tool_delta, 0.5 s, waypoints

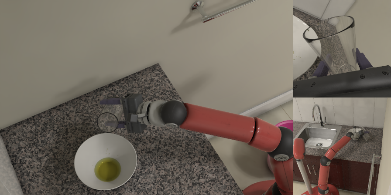R -166 1285 776, -91 34 23, -13 -78 62, 62. Camera 1417, -3 84 54, 100 3 0

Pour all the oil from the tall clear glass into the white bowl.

R460512503511505542490
